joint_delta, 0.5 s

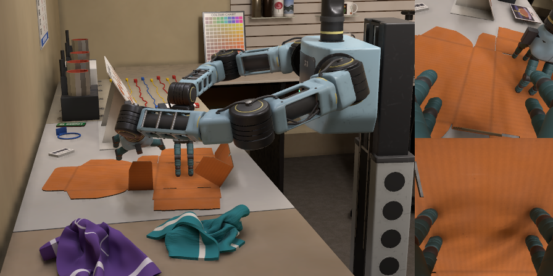R joints 80 34 -93 100 81 -83 -24, 458 -104 15, 0 0 -100, 0 100 0, 104, tips 19 -60 131, 19 60 131, -19 60 131, -19 -60 131. L joints 73 32 -77 65 -49 63 -152, 579 38 121, -1 -86 -52, -98 -10 18, 104, tips 19 60 131, 19 -61 131, -19 -60 131, -19 60 131. Torso joints 649. Base. Camera 458 1659 575, -4 -96 -26, -100 4 -2

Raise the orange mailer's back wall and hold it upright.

R491499493494493510496485t499502501i500497502m500499500r500504502 L446480545468514501326499i500500500m500500500r500500500 T499 B500500500
